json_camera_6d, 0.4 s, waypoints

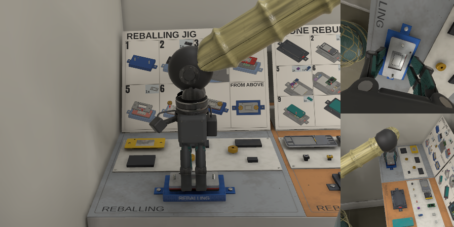R 50 128 877, 5 93 38, 6 -38 92, 66. Camera 487, -4 -93 -37
{"arm": {"position": [0.050, 0.128, 0.877], "rotation": [-0.997, 0.022, 0.070, 0.057, -0.379, 0.924], "gripper": 0.066}}

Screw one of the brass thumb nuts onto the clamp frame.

{"arm": {"position": [0.052, 0.116, 0.877], "rotation": [-0.997, 0.022, 0.070, 0.056, -0.378, 0.924], "gripper": 0.066}}
